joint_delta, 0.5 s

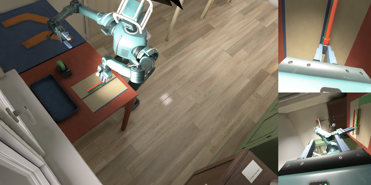R joints 80 73 -74 103 -5 62 -173, 424 -185 270, -2 100 1, 1 1 -100, 66. L joints 124 25 -119 130 -84 62 -81, 336 79 54, 17 0 -99, 2 -100 1, 15. Torso joints 251. Base. Camera 858 762 1331, -44 -29 -85, -73 66 16

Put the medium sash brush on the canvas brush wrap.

L478491481504460485526485 B500500500
